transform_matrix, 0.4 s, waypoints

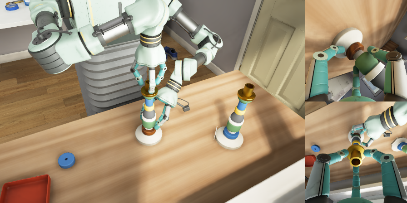R 472 3 265, 0 0 -100, 76 65 0, 44, tips 0 -30 147, 26 15 147, -26 15 147. L 466 22 62, 27 -69 -67, 93 1 37, 65, tips 0 40 147, 35 -20 146, -35 -20 147. Camera 991 -264 724, -65 35 -68, 46 89 2
right matrix: -0.653 0.758 0.004 0.472 0.758 0.653 -0.004 0.003 -0.006 0.001 -1.000 0.265; gripper: 0.044; thumb: 0.000 -0.030 0.147; index: 0.026 0.015 0.147; middle: -0.026 0.015 0.147
left matrix: 0.248 0.931 0.269 0.466 0.725 0.006 -0.689 0.022 -0.643 0.366 -0.673 0.062; gripper: 0.065; thumb: 0.000 0.040 0.147; index: 0.035 -0.020 0.146; middle: -0.035 -0.020 0.147

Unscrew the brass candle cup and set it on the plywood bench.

right matrix: -0.639 0.769 0.002 0.473 0.769 0.639 -0.003 0.003 -0.004 -0.001 -1.000 0.264; gripper: 0.037; thumb: 0.000 -0.025 0.147; index: 0.022 0.012 0.147; middle: -0.023 0.013 0.147
left matrix: 0.248 0.931 0.268 0.466 0.721 0.007 -0.693 0.021 -0.647 0.365 -0.669 0.054; gripper: 0.084; index: 0.062 -0.031 0.147
